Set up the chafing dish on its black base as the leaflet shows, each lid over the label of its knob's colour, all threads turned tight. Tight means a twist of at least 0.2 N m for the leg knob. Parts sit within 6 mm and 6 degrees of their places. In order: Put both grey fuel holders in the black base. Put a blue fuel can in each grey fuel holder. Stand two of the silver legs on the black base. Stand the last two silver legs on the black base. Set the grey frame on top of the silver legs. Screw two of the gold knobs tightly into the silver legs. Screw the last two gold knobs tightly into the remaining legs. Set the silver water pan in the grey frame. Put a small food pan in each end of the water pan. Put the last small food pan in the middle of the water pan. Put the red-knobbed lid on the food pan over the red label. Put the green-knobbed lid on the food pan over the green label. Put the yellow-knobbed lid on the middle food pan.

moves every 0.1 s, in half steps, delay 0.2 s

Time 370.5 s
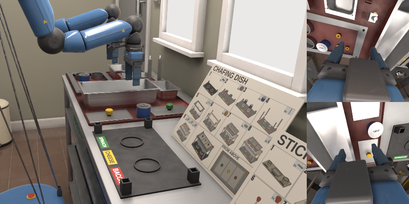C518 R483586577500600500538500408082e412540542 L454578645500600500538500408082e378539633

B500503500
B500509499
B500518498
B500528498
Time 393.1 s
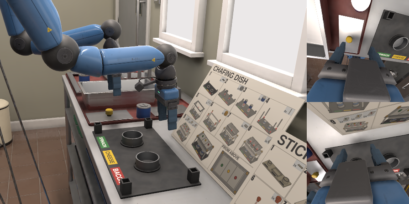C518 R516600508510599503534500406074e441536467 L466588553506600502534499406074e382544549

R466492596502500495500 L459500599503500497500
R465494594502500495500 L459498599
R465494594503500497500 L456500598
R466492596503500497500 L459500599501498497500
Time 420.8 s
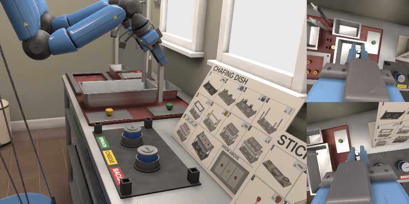C518 R513556537553582519535499406015e410540511 L497556604553583518533499406015e390533602

B486460500
B487464501
B489471501
B493479500
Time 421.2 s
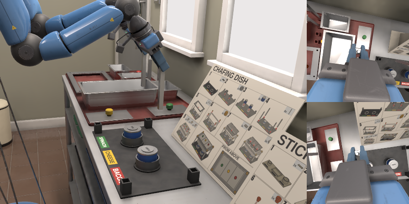C518 R513556516553582520535500406015e410540492 L497555583553582519533500406015e390533582

B496489500
hold
hold
hold
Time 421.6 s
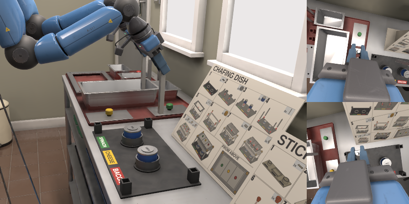C518 R513556507553582520535500406015e410540481 L497555574553582520534501406015e390533572

hold
hold
hold
hold
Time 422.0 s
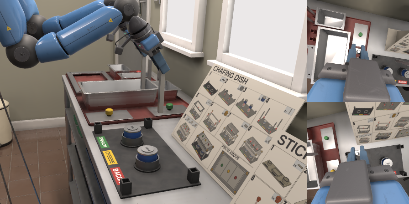C518 R513556510553582519535499406015e410540482 L496555576553582519534500406015e390533572

hold
hold
hold
R509500475 L504502472
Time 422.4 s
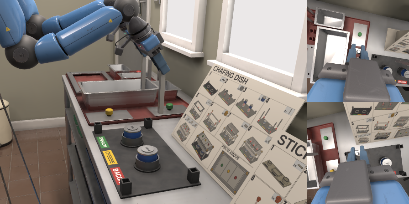C518 R513556508553582520535500406015e410540482 L496555575553582519534500406015e390533572

R519504442 L508508440
R528508415 L514512414
R532508398 L518514397
R534508395500502500500 L518514393
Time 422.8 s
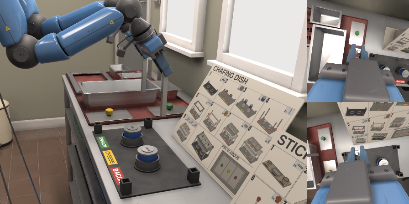C518 R517557498553582520535500406015e412539479 L498557565553582519534500406015e392531568

R535508397 L516514396
R536508399 L514514403
R534508399 L514514412
R533508397 L508516440499502498500
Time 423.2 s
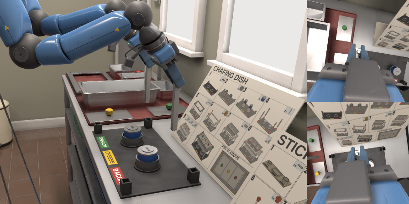C518 R525559475553582520534500406015e418537471 L502561542553582520534500406015e397526557

R533508397 L503520471
R531506403 L500526489
R528506415499502498500 L499526498
R519512442 L499520503
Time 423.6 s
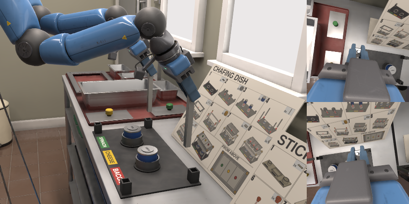C518 R532561455553582520535500406015e424533465 L504565533554582519533500406015e399523554

R509518470 L499512503
R502522488 L497506503
R499524498
R498520501
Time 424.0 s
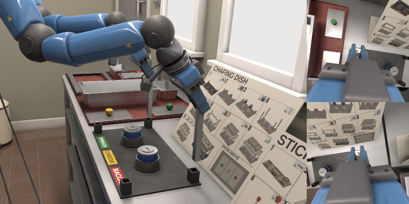C518 R536565444554582519534500406015e429529459 L504569533554582519533500406015e399523553

R499514503
hold
hold
hold
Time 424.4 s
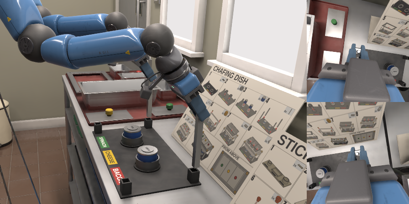C518 R536569444554582519534500406015e429529459 L504569533554582519533500406015e398523554

hold
hold
R499496498
hold
R499498498
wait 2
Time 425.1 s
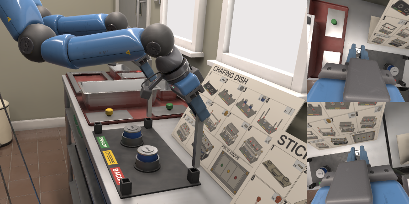C518 R536569443554582519534500406015e429529459 L504569533554582519533500406015e398523554

R494504502 L499506503
R493512505 L498512505
R495514504 L498512505
R497510503 L498510501
R498508501 L498510501
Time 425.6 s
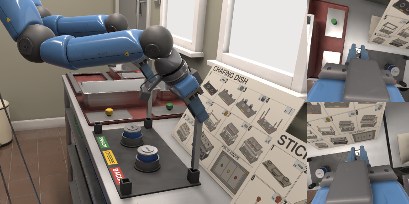C518 R535570444554582519534500406015e428530459 L504571534554582519533500406015e398523554

R500508500 L497508499
R499506498 L500504500
hold
L500498500
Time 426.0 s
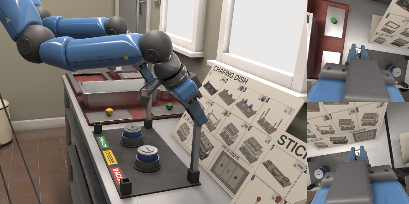C518 R535573444554582519534500406015e428530459 L503573534554582519533500406015e398524554

hold
R498500501 L500500500
R498512501 L500512500
R500524500 L500522500
R499528498 L498526501
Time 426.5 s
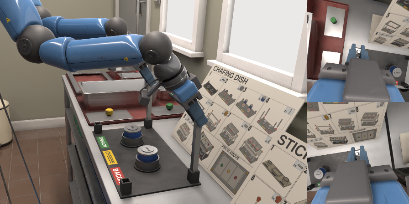C518 R535573444554582519534500406015e428530459 L503574534554582519533500406015e398524554

R499524498 L499524498
R499518498 L500520500
R500512500498500501519 L500514500500500500519
R500506500 L498506501
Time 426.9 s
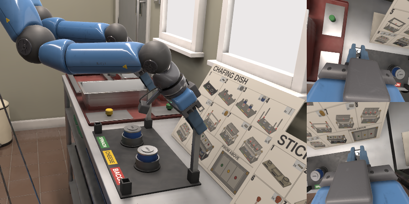C518 R535580444554582520534500406015e428530459 L503580534554582519533500406015e399523554

hold
R497502499500500500500
hold
R500500500
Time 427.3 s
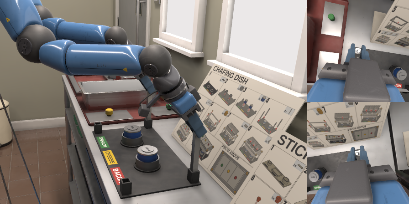C518 R535581444554582519534500406021e428530459 L503581534554582519533500406033e399523554

R500494500 L499496498
R496472500 L496476500
R491448499 L493452499
R489434505 L490436502
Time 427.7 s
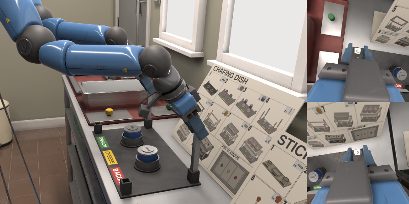C518 R535580444554582519534500406034e427530459 L503580534554582519533500406034e398524554

R487432516 L492432512
R485454552 L498450546
R481482586 L506472582
R478496604 L509486600
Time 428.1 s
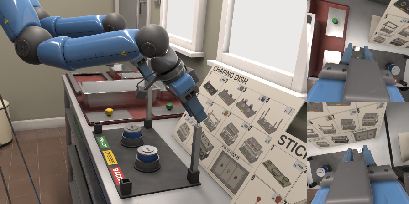C518 R533568445554582519534500406034e426531460 L502568534554582519533500406034e396525555

R480498608 L509490605498498501500
R479500606 L507492605
R476500605 L505490602
R477498602 L506492599
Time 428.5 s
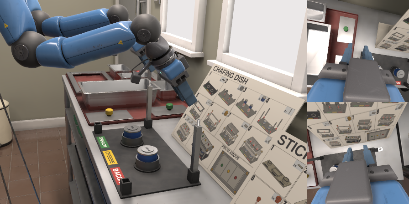C518 R528565469554582519534500406034e418537471 L503564557554582518534499406034e395529566

R477498602 L507492595
R478500604501498502500 L506492578
R478502604 L503494555
R477500602 L503496527
